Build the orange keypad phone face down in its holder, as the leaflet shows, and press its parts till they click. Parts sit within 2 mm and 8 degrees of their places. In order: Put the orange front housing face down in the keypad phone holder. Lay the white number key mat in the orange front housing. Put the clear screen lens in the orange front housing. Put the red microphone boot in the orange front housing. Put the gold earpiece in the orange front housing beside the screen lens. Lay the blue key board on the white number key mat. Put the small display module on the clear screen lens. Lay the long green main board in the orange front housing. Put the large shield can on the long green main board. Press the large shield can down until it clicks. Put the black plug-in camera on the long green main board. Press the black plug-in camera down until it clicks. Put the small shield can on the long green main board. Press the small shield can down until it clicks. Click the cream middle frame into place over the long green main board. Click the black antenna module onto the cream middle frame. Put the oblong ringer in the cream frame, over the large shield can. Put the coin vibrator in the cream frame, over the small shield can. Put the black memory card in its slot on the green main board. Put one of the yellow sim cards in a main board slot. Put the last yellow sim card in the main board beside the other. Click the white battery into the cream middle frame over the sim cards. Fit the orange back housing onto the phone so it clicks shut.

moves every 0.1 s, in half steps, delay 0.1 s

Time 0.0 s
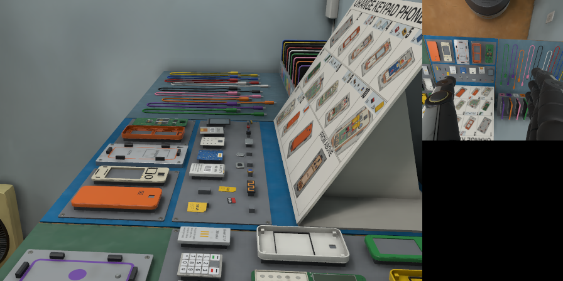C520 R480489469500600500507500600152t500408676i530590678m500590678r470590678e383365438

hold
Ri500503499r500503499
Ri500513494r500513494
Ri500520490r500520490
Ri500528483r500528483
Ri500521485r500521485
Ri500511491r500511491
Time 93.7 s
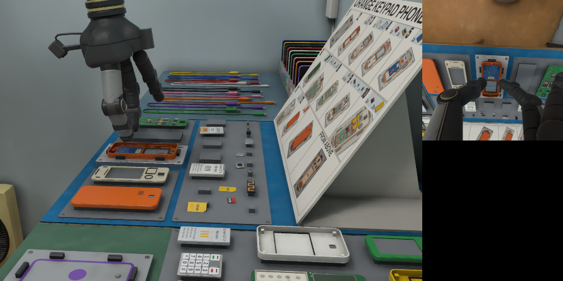C520 R465555424512599499507500600024t500476676i530625657m500522678r470625657e400385418

hold
hold
R516500512499500502500t500501500m500499500
R534500526500498506500
R555502541501496512500
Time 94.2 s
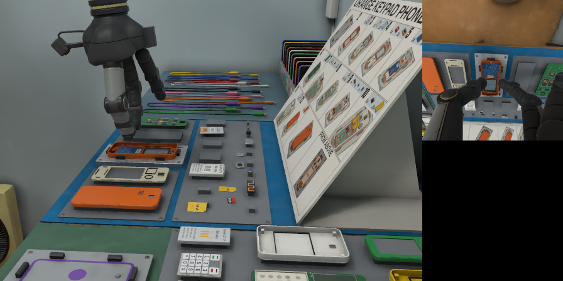C520 R467555425511599499507501600023t500476676i530625657m500522678r470625657e400386418

R567504546500496516500
R572504551500496516500
R575504554500496516500e548558508
R575504554502496516500
R574506550502496516500
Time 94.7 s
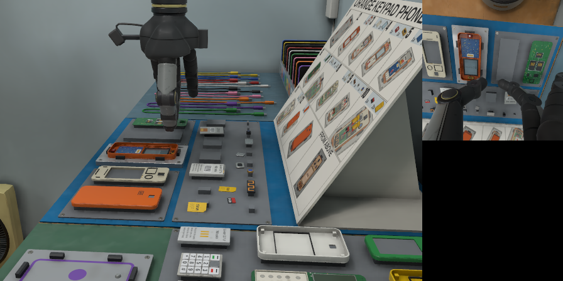C520 R486556439495600500503501600022t500476676i530625657m500521678r470625657e413401420

R573506553500496515500
R571504553500496515500
R557502540501496510500
R538502527500498508500
R521500515
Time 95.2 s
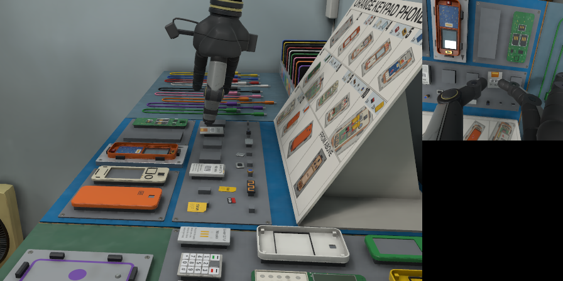C520 R501557450484599500499500600022t500477676i530625657m500521678r470625657e424416427

R513500509
R505502505500500500500
R502500501
hold
hold
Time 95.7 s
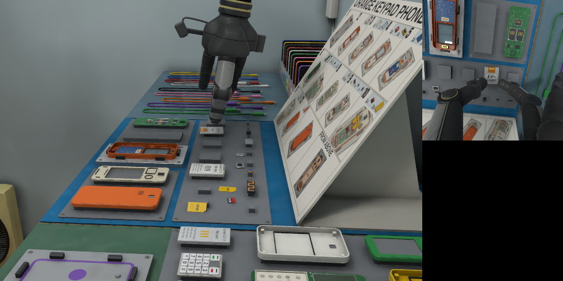C520 R503557452483599500499500600022t500477676i530625657m500521678r470625657e425418429

hold
R500500500
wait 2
R500508500
R500518500
R500524500
R500522500
R500518500
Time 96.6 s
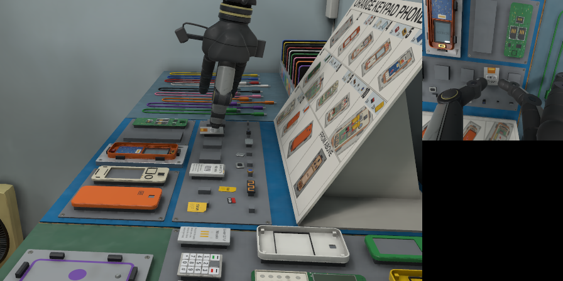C520 R503560452483599500499500600022t500477676i530625657m500521678r470625657e426420429

R500512500
R499506498
R499502498
hold
hold
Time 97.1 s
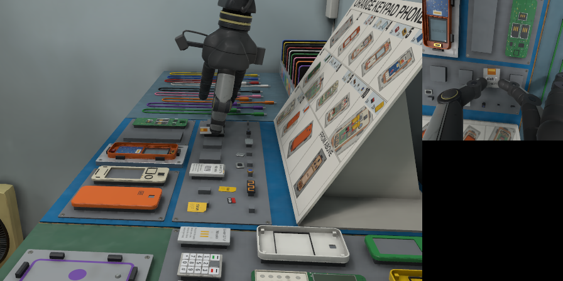C520 R503563452483599500499500600022t500477676i530625657m500521678r470625657e427422429

R500500500
hold
Rt500502500m500498500
Rt500505500m500495500
Rm500495500
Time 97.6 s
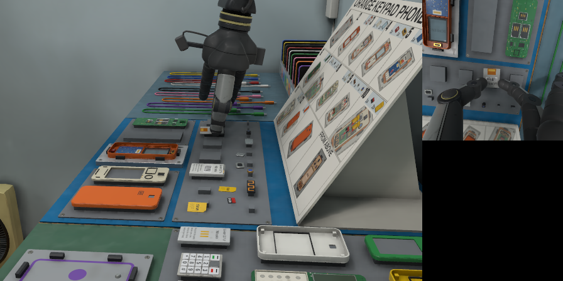C520 R503563452483599500499500600020t500477676i530625657m500521678r470625657e427422429

Rt500505500m500495500
Rt500501500m500499500
Ri500498501m500498499r500498502
Rt500501499i500497502r500496504
Ri500497502r500495504
